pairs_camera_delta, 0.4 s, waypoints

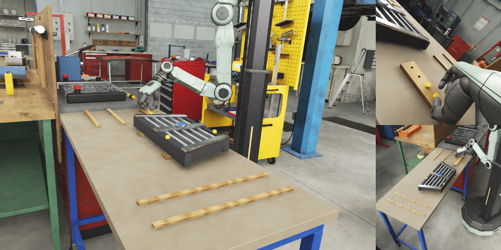R -214 -77 1576, -13 97 20, -65 7 -76, 13, tips 22 33 129, 23 79 131, 8 52 89, -13 48 80. Base. Camera 398, 5 -96 -28

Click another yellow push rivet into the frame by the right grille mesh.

position x=-2 y=+13 z=+5 rotation rx=+0.0 ry=+0.0 rz=-0.1 grip=-8 thumb thumb_x=+1 thumb_y=+5 thumb_z=+0 index index_x=+1 index_y=-7 index_z=+0 middle middle_x=+0 middle_y=+0 middle_z=+0 ring ring_x=+0 ring_y=+0 ring_z=-1 | base forward=+0 left=+0 turn_left=+0.0
